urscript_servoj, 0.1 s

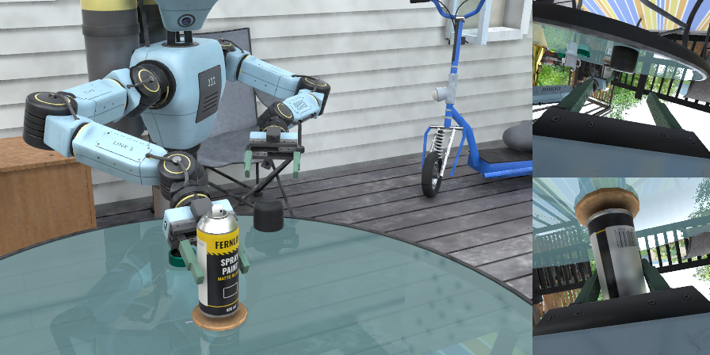R joints 36 95 -49 93 27 -42 80, 461 -723 794, 66 -61 -43, 68 74 -1, 66. L joints 75 -1 -89 96 -152 31 -130, 385 -283 793, 28 -91 -30, 96 29 0, 95. Torso joints 34. Camera 821 -1499 1276, -32 88 -36, 94 35 0
servoj([0.6360, 1.6553, -0.8586, 1.6218, 0.4767, -0.7255, 1.3908]) # right
rq_move(103) # right
servoj([1.3066, -0.0123, -1.5487, 1.6773, -2.6543, 0.5402, -2.2634]) # left
rq_move(35) # left
set_torso([0.034])

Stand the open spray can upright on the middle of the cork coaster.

servoj([0.6345, 1.6541, -0.8605, 1.6210, 0.4712, -0.7241, 1.3961]) # right
rq_move(126) # right
servoj([1.3066, -0.0130, -1.5495, 1.6762, -2.6544, 0.5387, -2.2640]) # left
